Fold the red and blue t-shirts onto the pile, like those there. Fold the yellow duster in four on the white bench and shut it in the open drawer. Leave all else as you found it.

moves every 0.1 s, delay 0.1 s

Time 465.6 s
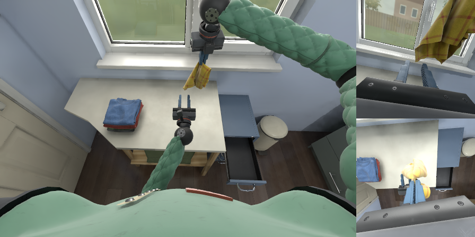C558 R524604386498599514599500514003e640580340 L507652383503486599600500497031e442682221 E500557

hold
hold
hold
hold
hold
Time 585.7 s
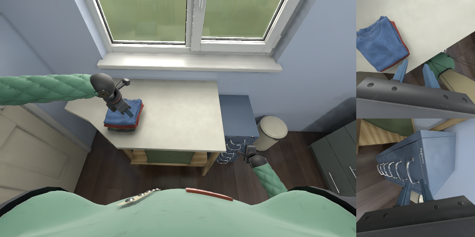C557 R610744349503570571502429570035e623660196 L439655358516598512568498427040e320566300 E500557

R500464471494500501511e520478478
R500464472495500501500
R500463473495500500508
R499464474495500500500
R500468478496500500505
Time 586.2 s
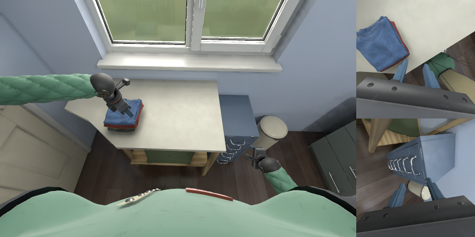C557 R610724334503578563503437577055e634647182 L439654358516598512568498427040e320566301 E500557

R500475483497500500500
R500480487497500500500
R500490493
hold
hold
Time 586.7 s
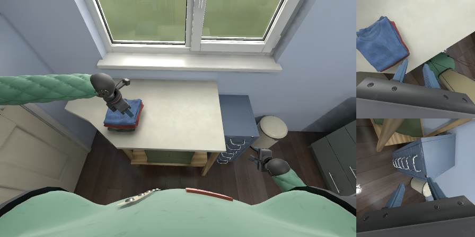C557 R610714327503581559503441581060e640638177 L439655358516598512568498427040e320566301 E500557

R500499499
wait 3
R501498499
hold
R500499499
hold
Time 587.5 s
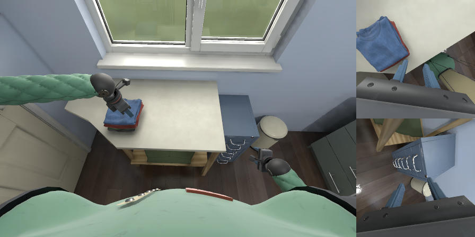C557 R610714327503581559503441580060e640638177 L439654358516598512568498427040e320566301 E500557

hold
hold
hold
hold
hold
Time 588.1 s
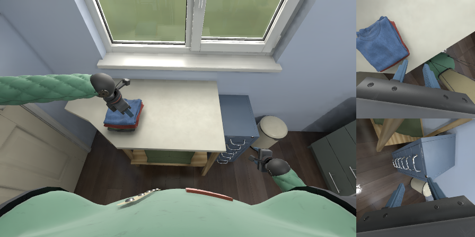C557 R610714327503581559503441580060e640638177 L439654358516598512568498427040e320566301 E500557

done
